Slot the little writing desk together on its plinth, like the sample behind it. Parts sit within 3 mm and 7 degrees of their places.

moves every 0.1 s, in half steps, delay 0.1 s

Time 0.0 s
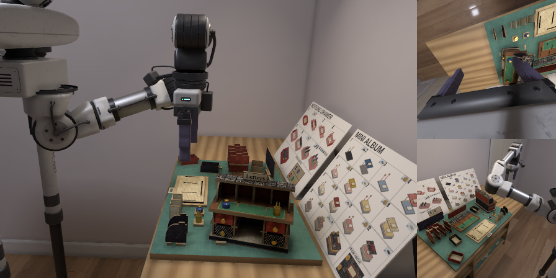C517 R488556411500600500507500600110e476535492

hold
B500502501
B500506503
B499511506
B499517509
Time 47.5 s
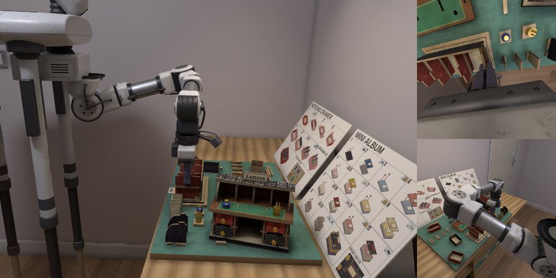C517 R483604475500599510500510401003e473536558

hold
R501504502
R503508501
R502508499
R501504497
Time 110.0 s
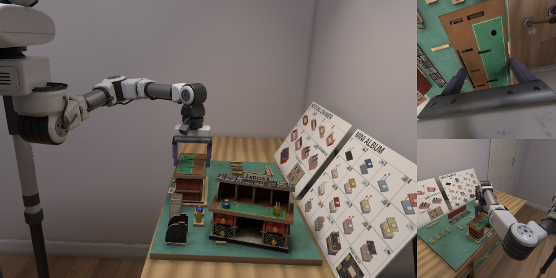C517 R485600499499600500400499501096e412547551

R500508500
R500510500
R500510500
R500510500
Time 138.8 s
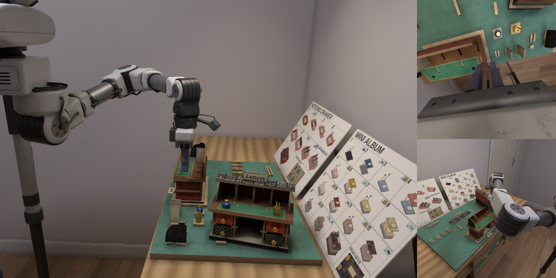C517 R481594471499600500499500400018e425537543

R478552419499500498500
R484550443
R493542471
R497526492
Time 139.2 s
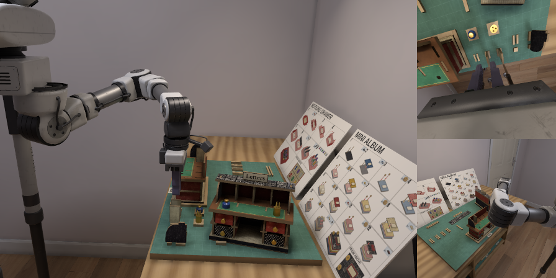C517 R477604456500600500499500400018e436539537

R499512498
hold
hold
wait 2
R500506500
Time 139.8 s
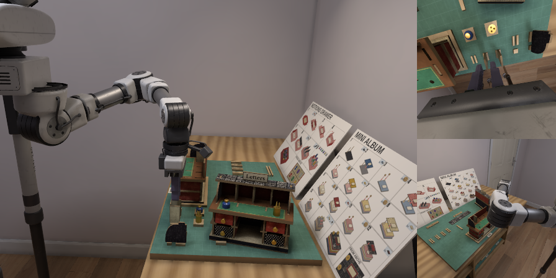C517 R477607455500600500499500400018e438541536

R500514500
R500524500
R499530503
R499526503
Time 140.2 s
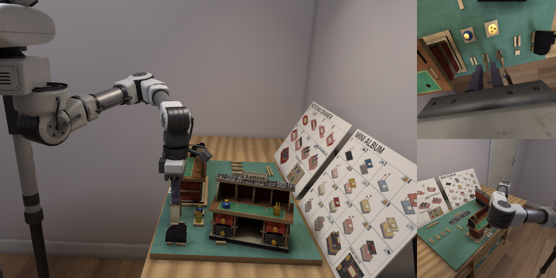C517 R477610455500600500499500400018e438542537

R500518500
hold
hold
R500500500
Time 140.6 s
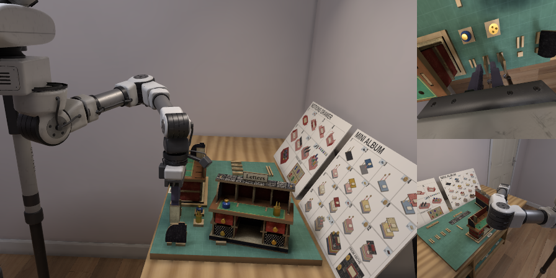C517 R477613455500600500499500400018e438544537

R500500500500500500482
hold
hold
hold
hold
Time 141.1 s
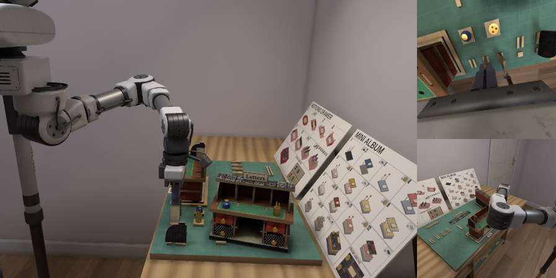C517 R477614455500600500499500400003e438544537

hold
R501494502
R501484502
R502464506
R504442514503500501500
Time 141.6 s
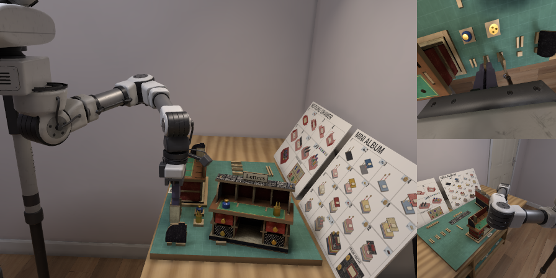C517 R477612456500600500499500400003e438543537

R509426528
R514420543503500501500
R520424559504500502500
R523430568506500501500e462480515
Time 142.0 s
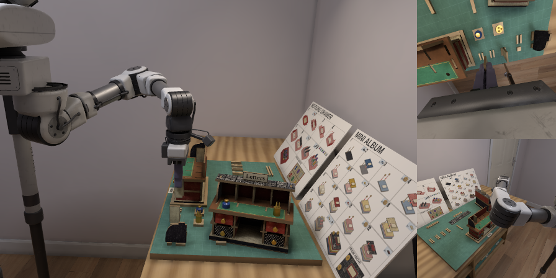C517 R478598461500600501499501400003e433536538

R526436576506500501500
R528442579507500500500
R528446582508500502500
R529450584
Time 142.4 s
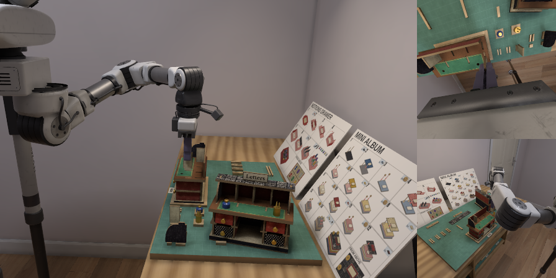C517 R484584477499600505499505400003e425532542

R528474582506500501500
R526512576507500500500
R520542559
R511558531
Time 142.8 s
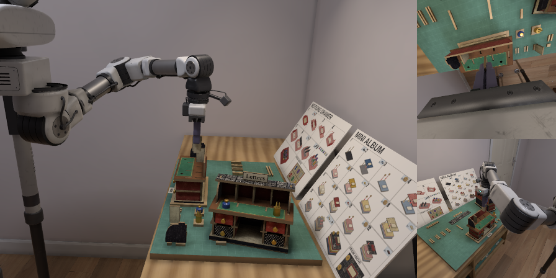C517 R489578494498600509499509400003e420531544

R504556509
R500542500
R500524500
hold
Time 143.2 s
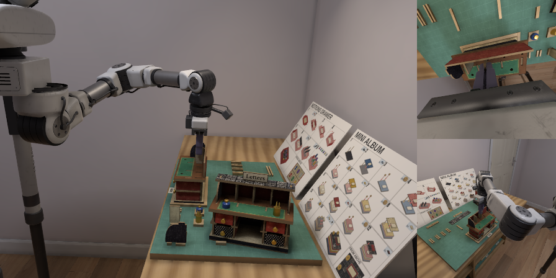C517 R491589498498599510499510401003e419536546

hold
hold
hold
R502504499502500499500
R503508498
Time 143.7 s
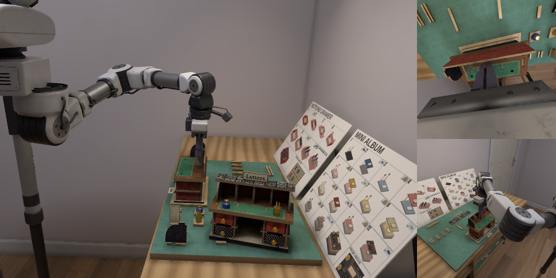C517 R491591498498599510499510401003e419536546

R502506496502500499500
R501504494
hold
R501502497
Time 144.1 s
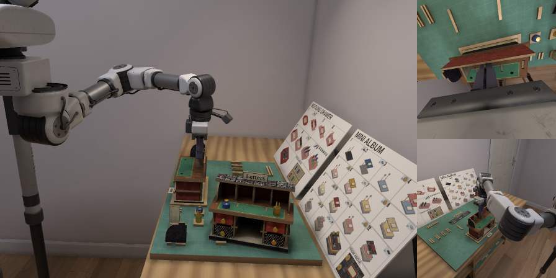C517 R491592498499599511499511401003e420536545

R501502502493500500500
R501504504486500500500
R500506507484500501500
R500508507488500500500
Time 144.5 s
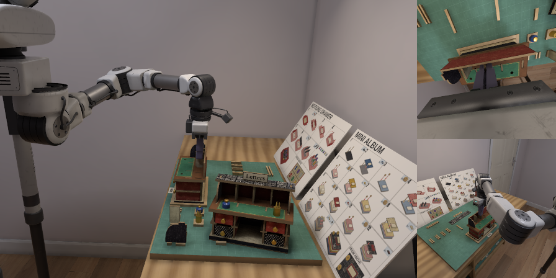C517 R491592498499600505499505400003e418538546

R501510504
R501510502
R500506500500500500500
hold
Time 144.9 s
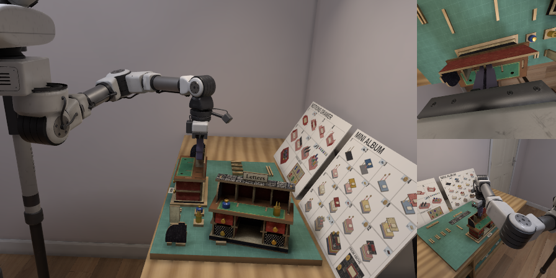C517 R491593499499600501499501400003e417541548

hold
R500504500500500500512
hold
hold
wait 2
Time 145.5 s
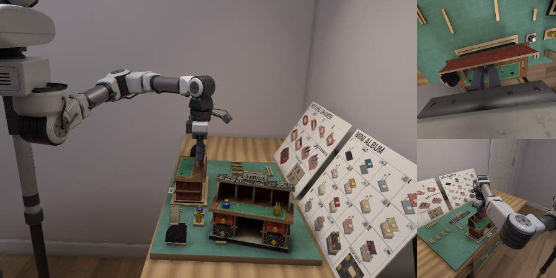C517 R491594499499600501499501400015e417541548

hold
R500492500
R500482500
R499462496
R496440486
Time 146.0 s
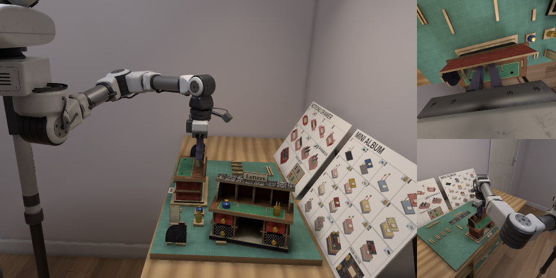C517 R491592499499600501499501400015e417541548

R489446462
R478484431
R474522409e534504487
R473540405
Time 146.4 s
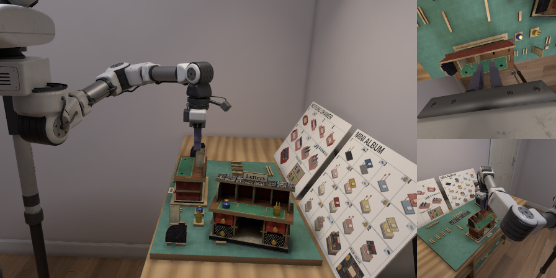C517 R489583491499600501499501400015e419535545

R473544405497500499503
R472544406
R472544406
R473546405
